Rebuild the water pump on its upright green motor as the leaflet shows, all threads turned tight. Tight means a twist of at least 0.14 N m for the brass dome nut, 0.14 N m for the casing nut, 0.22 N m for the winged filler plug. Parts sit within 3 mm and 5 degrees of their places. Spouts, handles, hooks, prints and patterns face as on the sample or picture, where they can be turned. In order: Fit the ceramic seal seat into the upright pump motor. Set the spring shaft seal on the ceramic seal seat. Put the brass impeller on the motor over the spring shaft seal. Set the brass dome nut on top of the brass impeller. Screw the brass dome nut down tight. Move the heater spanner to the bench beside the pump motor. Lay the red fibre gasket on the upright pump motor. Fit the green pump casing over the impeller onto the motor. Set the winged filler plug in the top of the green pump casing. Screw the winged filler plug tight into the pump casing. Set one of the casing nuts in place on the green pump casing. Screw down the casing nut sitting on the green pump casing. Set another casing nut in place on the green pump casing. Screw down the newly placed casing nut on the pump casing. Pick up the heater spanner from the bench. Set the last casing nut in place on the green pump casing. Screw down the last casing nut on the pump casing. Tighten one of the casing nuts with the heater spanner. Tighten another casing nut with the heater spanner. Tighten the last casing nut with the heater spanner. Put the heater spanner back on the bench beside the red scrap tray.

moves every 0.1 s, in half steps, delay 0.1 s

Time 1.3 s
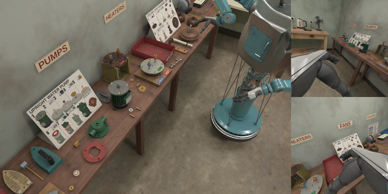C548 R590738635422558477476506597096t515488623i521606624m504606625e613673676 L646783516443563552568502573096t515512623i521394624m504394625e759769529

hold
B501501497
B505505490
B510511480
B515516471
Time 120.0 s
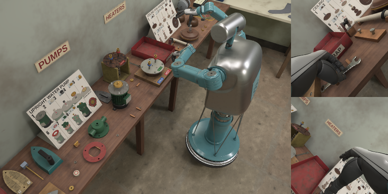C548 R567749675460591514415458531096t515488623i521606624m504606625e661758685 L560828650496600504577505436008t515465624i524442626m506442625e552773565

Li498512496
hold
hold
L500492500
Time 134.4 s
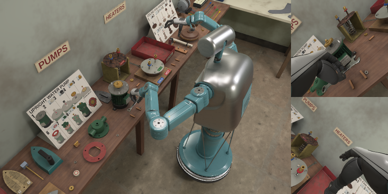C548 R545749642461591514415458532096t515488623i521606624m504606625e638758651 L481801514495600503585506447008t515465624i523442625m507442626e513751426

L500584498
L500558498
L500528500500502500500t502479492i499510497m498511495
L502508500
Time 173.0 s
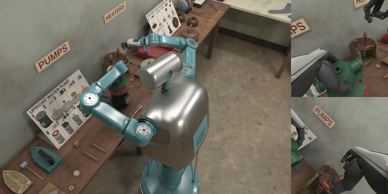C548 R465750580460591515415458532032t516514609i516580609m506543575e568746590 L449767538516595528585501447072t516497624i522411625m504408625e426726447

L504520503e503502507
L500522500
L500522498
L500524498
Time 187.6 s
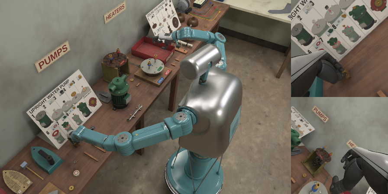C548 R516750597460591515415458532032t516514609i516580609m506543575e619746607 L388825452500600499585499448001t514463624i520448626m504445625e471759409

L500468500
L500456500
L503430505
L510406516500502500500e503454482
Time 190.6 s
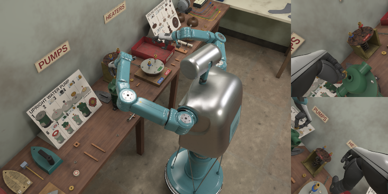C548 R516750597460591515415458532032t516514609i516580609m506543575e619745607 L447765540500600500580500440001t515463624i520448626m505446625e472727452

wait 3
L510508500
L518516499
L514518500
L504514501502502502500
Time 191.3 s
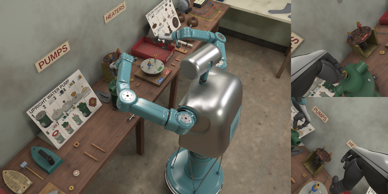C548 R516750597460591515415458532032t516514609i516580609m506543575e619745607 L450767540500600500580500440001t515463624i520448626m505446625e472727452

L500508500500506502500
L500502498500512500500
L500502500500520498500
L500502500500524500500
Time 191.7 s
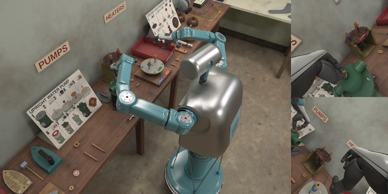C548 R516750597460591515415458532032t516514609i516580609m506543575e619745607 L450768540499600500576501435001t515463624i520447626m505446625e471729451

L498500498500516500500
L497498495
hold
hold
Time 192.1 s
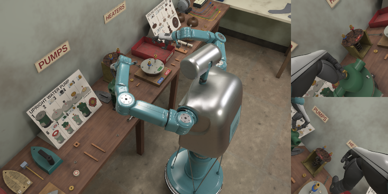C548 R516750597460591515415458532032t516514609i516580609m506543575e619745607 L450768539500600500569501428001t516463624i520447626m505447624e470730449

hold
Lt501482493i500514494m500504498
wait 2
Lt500490497i498507497m500502499
L498500500t500499500i499500500m500501500
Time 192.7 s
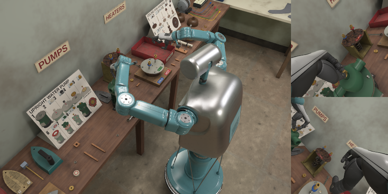C548 R516750597460591515415458532032t516514609i516580609m506543575e619745607 L449768539500600500569501428001t516463624i523448626m504446625e470730448

L496500499t500501500i499499500m500499500
Lt500501500i499498500m500499500
L496500499t500501500i499498500m500498500
L494502499t500502500i499497500m500497500
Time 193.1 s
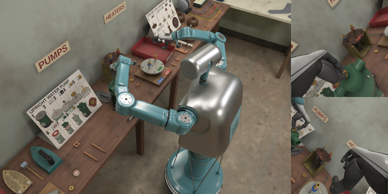C548 R516750597460591515415457532032t516514609i516580609m506543575e619745607 L449768539500600500569501428005t517465625i521446626m504445625e470730448

L494502501t499508499i500488500m500491500
L492502501t499514499i500485499m500487500
L492500501t498514499i501488499
L494500501t499506500
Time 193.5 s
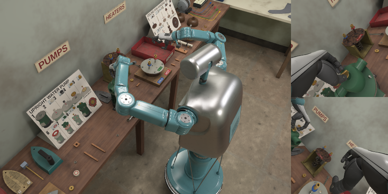C548 R516750597460591515415458532032t516514609i516580609m506543575e619745607 L448768539500600500569501428020t516472624i521437626m504437625e470730449

L494502501t500499500
L492502501m500499500
L486500500500498500500t500497500
L478500500500496500500
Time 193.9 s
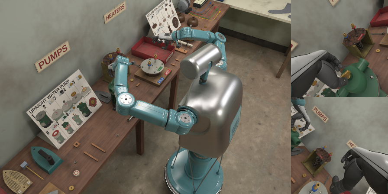C548 R516750597460591515415458532032t516514609i516580609m506543575e619745607 L446768539500600500569500428032t515477624i521431625m504431625e470731449

L474502510500494500500
L474502522500492500500t499497500
L488500537500490500500
L507500544500488502500t500495500
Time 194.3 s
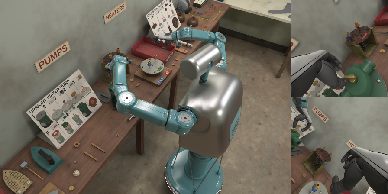C548 R516750597460591515415457532032t516514609i516580609m506543575e619745607 L441769541500600500572500431034t515479624i521431625m504431625e471731453

L531500531500488502500t501494500e513488531
L547500512500488500500t503495500e507480507
L547502485500488500500t504498500e497484481
L534500463500488500500
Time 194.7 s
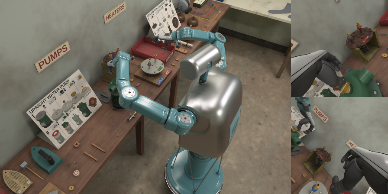C548 R516750597460591515415458532032t516514609i516580609m506543575e619746607 L446769547500600500578500437026t513472624i521431625m504431625e474729459

L508502451500488500500t503504501
L481502452500488500500t501506501
L460502469500488500500t499506501
L449500490500488500500t496506500
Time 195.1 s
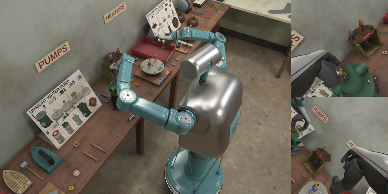C548 R516750597460591515415458532032t516514609i516580609m506543575e619746607 L448769539499600500583501444026t520472624i521431625m504431625e471728451

L453500515500488500500t495503500
L468502537500488500500t495499499
L496502546500488500500t497496499
L523500542500488500500t499494499
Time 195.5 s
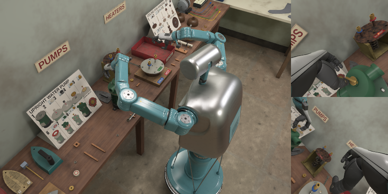C548 R516750597460591515415458532032t516514609i516580609m506543575e619746607 L440769541500600500588500452036t514482625i521431625m504431625e473729457

L541500523500488502500t502494500
L550500502500488502500t505496500e504488499
L543502475500488500500t505500501e494484477
L526502454500488498500t504503501
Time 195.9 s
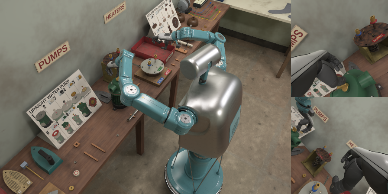C548 R516750597460591515415458532032t516514609i516580609m506543575e619746607 L446769545499600500592501460026t512471623i521431625m504431625e476728462

L496502449500488500500t502505501
L471502457500488500500t500505501
L455502480498488500500t497505501
L449502504498488500500
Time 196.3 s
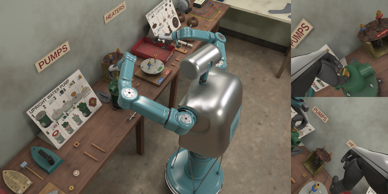C548 R516750597460591515415457532032t516514609i516580609m506543575e619746607 L447769537499600500595501468030t519475625i521431625m504431625e473727455

L461502528500488500500t496499499
L481500543500488500500t497496499
L511500544500488502500t499495499
L535500536502490502500t502495499
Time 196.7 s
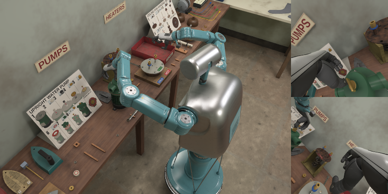C548 R516750597460591515415458532032t516514609i516580609m506543575e619746607 L439770540500600500597500477034t512480625i521430625m504431625e476728463

L549502512502490500500t504496500e508488511
L551502486500488500500t505500500
L534502463500488500500t504503501
L510500449500488500500t502505501
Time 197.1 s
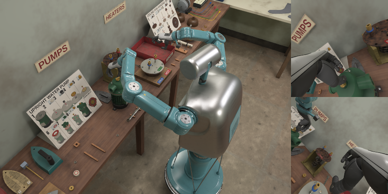C548 R516750597460591515415458532032t516514609i516580609m506543575e619746607 L447770543499600500599501485025t515471623i521431625m504431625e478726466

L483500453500488500500t499505501
L463500468500488500500t497505501
L453502492498488500500t495502500
L455502515498488500500t495499500
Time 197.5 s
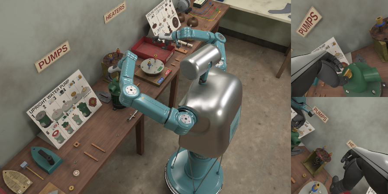C548 R516750597460590515415457532032t516514609i516580609m506543575e619746607 L445770535499600500600501494033t519478625i521430625m504431625e475726459

L475502530500490500500t497496499
L494500534502490500500t499494499
L508500528502492500500t502493500
L511500518t505494500
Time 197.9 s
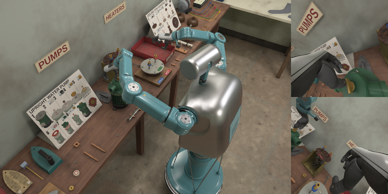C548 R516750597460591515415458532032t516514609i516580609m506543575e619746607 L440770539500600500600500502034t510479624i521430625m504431625e478728467

L510502512500498500500t506497500
L507500507t507500500
L504490503t506502501
L500478500500502500500t505504501
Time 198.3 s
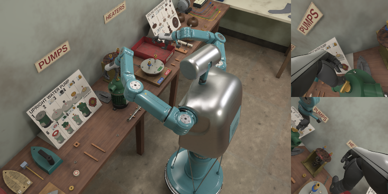C548 R516750597460591515415458532032t516514609i516580609m506543575e619746607 L441770541500600500600500505025t513471623i521430625m504431625e480728470

L500472498t503505501
L504474499t500499500i500501500m500502500
L518484491t498496500i500504500m500504500e498482488
L532496481500498502500m500504500
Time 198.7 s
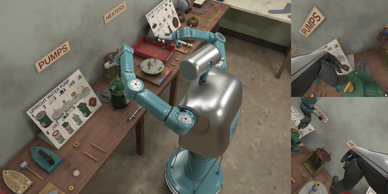C548 R516750597460591515415458532032t516514609i516580609m506543575e619746607 L441765541500600500600500504029t518475624i521431625m504431625e481726470

L541504474t498497500m500504500
L538506476t499501500m499500500
L525504486t500496499i500502500m500501500
Lt500499500i500501500m500501500
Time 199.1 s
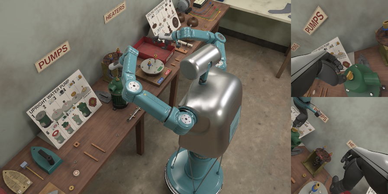C548 R516750597460591515415458532032t516514609i516580609m506543575e619746607 L449765536499600500600501505021t515470624i521434625m504435625e478723464

Lt500497499
Lt500491498i499505499m500504499
Lt499500500i499500500m500500501
Lt500494499i500504499m500502499
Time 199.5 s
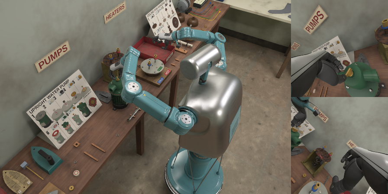C548 R516750597460591515415458532032t516514609i516580609m506543575e619746607 L450765536499600500600501505015t516467623i521436625m504437625e478723464

Lt500505502i500499501m500499501
Lt500504501
hold
hold
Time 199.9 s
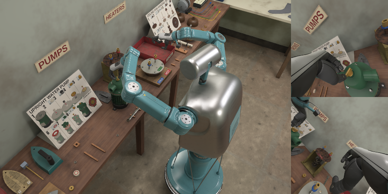C548 R516750597460591515415458532032t516514609i516580609m506543575e619746607 L450765536499600500600501505016t515468624i521437625m504437626e478723464

L501500508500486498500
L500500514500470498500
L499504516500460500500
L500506514500460500500
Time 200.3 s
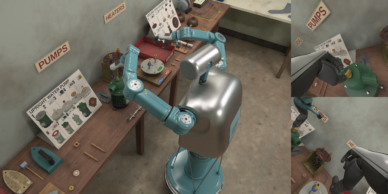C548 R516750597460591515415458532032t516514609i516580609m506543575e619746607 L450765537500600500598500519017t515469624i521437625m504437626e480724468

L498514510500472500500
L499522506t500497500i500503500m500504500
L500518502500498500500t500495500i500505500m500506500
L500508500i500506500
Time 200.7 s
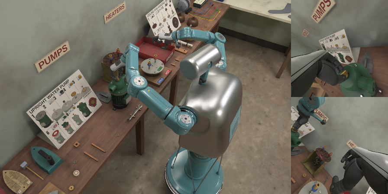C548 R516750597460591515415458532032t516514609i516580609m506543575e619746607 L450768539500600500594500535015t515468624i521438626m504439626e485726476

L500504500t500496500i500506500m500506500
Lt500496500i500506500m500506500
Lt500496500i500506500m500506500
Lt500496500i500501499m500501499
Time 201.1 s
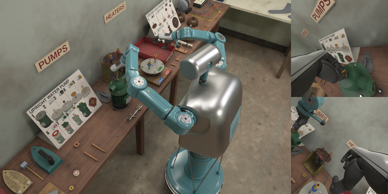C548 R516750597460591515415458532032t516514609i516580609m506543575e619746607 L450769539500600500594500535004t515463625i521444626m504445626e484727476

L500502500500504500500t501486495i500510496m500506497
L502502502500510500500t503472487i499519491m501511494
L500502500500528500500t505462478i498527486m501515492e483490471
L500500500500544500500t505464479
